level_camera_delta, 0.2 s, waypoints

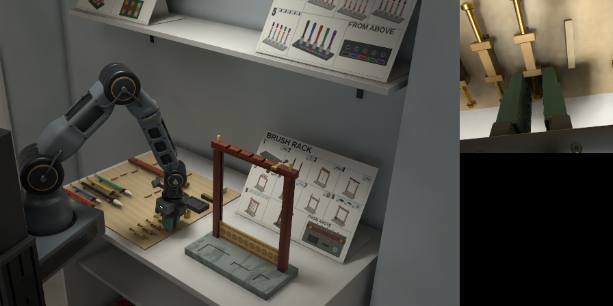R -169 960 1477, -10 99 9, 66 0 75, 15. Base. Camera 986, 1 43 90, 100 -2 0

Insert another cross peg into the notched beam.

R500491500500500500485 B500500500
